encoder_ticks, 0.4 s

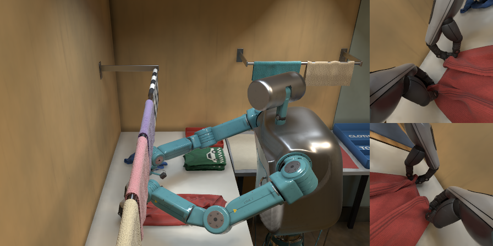R joints 74 7 -60 56 44 -57 14, 680 -33 16, 0 0 -100, 89 46 0, 0, tips 15 44 121, 21 59 125, 4 55 123. L joints 68 11 -47 60 39 -61 7, 686 84 14, 1 0 -100, -90 44 -1, 3, tips 16 -41 122, 20 -59 124, 4 -59 124. Torso joints 223. Base. Camera 467 1136 986, 0 -89 -45, -100 0 0
2884,2131,1369,2680,2548,1396,2208,0,15,44,121,21,59,125,4,55,123,2817,2169,1512,2726,2493,1353,2125,3,16,-41,122,20,-59,124,4,-59,124,223,0,0,2048

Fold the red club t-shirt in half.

2880,2133,1368,2683,2546,1396,2210,0,17,56,116,20,46,120,4,53,122,2814,2170,1511,2726,2493,1354,2124,0,17,-54,117,20,-49,120,4,-56,122,223,0,0,2048
